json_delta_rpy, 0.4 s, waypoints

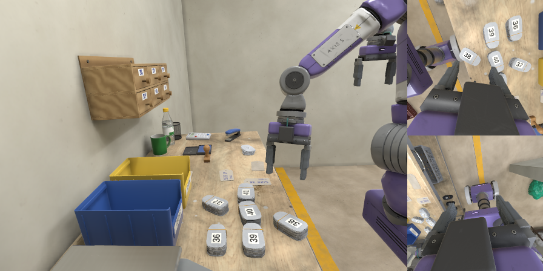R 427 44 1215, 0 0 -100, 0 -100 0, 94. L 78 422 1044, -24 11 -97, 44 90 0, 71. Camera -478 563 1320, 95 11 -29, 9 -99 -7

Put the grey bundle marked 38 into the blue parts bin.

{"right": {"position": {"x": 0.3, "y": -0.1, "z": -0.2}}, "left": {"position": {"x": -5.8, "y": -4.5, "z": -39.5}, "rotation": {"roll": 1.0, "pitch": 1.7, "yaw": 28.1}}}
